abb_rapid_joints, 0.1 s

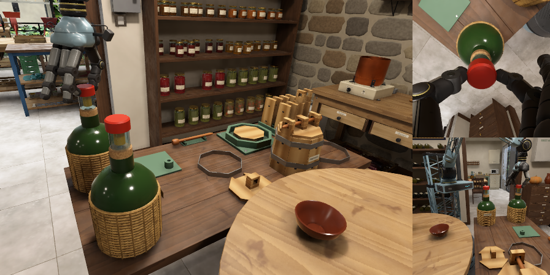R joints 9 41 51 94 -34 63 -131, 688 294 318, -2 0 -100, -100 -3 2, 41, tips 0 -33 175, 30 97 176, 0 31 177, -30 103 173. Torso joints 541. Base. Camera 129 -244 517, 86 27 -44, 32 -95 5
MoveAbsJ [9.2,41.0,50.6,93.9,-34.0,62.9,-130.9], vmax, fine, tool0;
g_MoveTo 40.7;
Set_thumb [0.0,-32.6,174.8];
Set_index [30.3,96.9,175.7];
Set_middle [0.0,31.4,177.1];
Set_ring [-30.3,103.2,173.3];
Set_torso [540.6];
Set_base [0.0,0.0,0.0];

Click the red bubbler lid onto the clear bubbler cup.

MoveAbsJ [9.3,40.8,50.7,94.1,-34.0,62.8,-130.9], vmax, fine, tool0;
g_MoveTo 26.7;
Set_thumb [0.0,-22.6,171.8];
Set_index [30.3,96.5,175.9];
Set_middle [0.0,15.4,173.1];
Set_ring [-30.3,104.2,172.3];
Set_base [0.1,0.0,0.0];
